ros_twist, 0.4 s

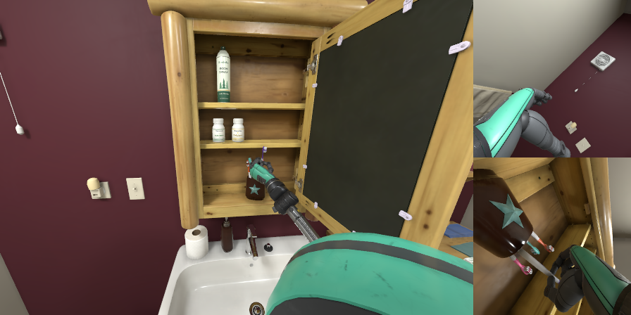R 394 -651 503, 35 -80 48, 89 44 9, 0, tips 18 35 106, 19 52 108, 6 45 62, -10 43 56, -22 42 50. L 519 330 581, 45 -89 -8, -89 -45 -8, 96, tips 15 12 123, 21 -106 124, 4 -106 125, -13 -107 122, -28 -104 102. Camera 62 -72 688, 61 -75 -26, -77 -63 0

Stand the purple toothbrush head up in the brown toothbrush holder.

right_twist: {linear: {x: 0.014, y: -0.012, z: -0.059}, angular: {x: 0.02, y: 0.04, z: 0.00}}
right_gripper: {position: 0.000}
right_thumb: {thumb_x: -0.004, thumb_y: -0.009, thumb_z: 0.005}
right_index: {index_x: -0.002, index_y: 0.008, index_z: 0.003}
right_middle: {middle_x: 0.000, middle_y: 0.000, middle_z: 0.000}
right_ring: {ring_x: 0.000, ring_y: 0.000, ring_z: 0.000}
right_little: {little_x: 0.000, little_y: 0.000, little_z: 0.000}
left_twist: {linear: {x: 0.000, y: 0.000, z: 0.000}, angular: {x: 0.00, y: 0.00, z: 0.00}}
left_gripper: {position: 0.096}
left_thumb: {thumb_x: 0.000, thumb_y: 0.000, thumb_z: 0.000}
left_index: {index_x: 0.000, index_y: 0.000, index_z: 0.000}
left_middle: {middle_x: 0.000, middle_y: 0.000, middle_z: 0.000}
left_ring: {ring_x: 0.000, ring_y: 0.000, ring_z: 0.000}
left_little: {little_x: 0.000, little_y: 0.000, little_z: 0.000}
